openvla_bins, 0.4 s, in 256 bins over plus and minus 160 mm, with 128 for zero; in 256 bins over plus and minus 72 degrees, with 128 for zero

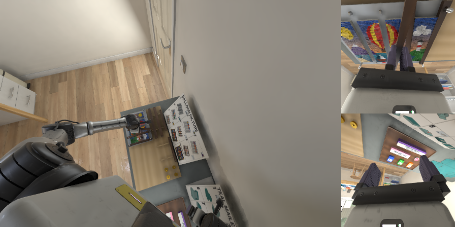R 128 487 580, -17 47 86, 79 59 -17, 94. L -241 114 916, 0 37 93, 7 93 -37, 13. Base. Camera 1795, 0 -36 -93

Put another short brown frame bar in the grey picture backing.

128 128 128 128 128 128 255 106 122 151 128 122 111 0 128 128 128
